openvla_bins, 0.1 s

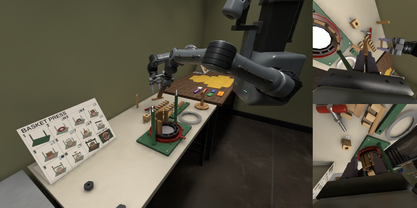R 3 -96 1253, 16 97 -16, 99 -16 1, 46. L 41 -106 1040, -19 49 85, -10 -87 48, 11. Base. Camera 664, -2 -90 -44

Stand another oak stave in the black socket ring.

129 126 144 135 140 131 124 131 126 125 117 136 134 0 128 128 128
